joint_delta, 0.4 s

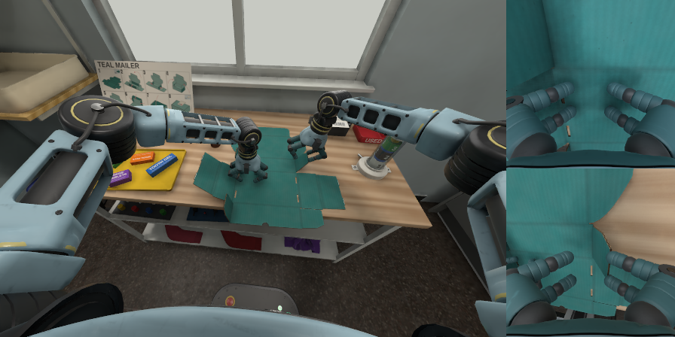R joints 98 27 -110 68 -68 71 -55, 573 -129 62, 0 20 -98, 1 -98 -20, 37, tips 19 -27 112, 19 26 110, -19 26 110, -19 -27 112. L joints 97 17 -117 81 -79 67 -29, 504 61 -1, 1 0 -100, 1 -100 0, 38, tips 19 27 112, 19 -27 112, -19 -27 112, -19 27 112. Torso joints 605. Base. Head 6 50. Camera 125 5 520, 63 6 -77, 10 -100 0

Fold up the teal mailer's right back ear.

R486417513454504497539501t500500500i500501501m500500501r500499501 L489495496490499495496507t500504502i500497502m500496503r500505503 T499 B500500500
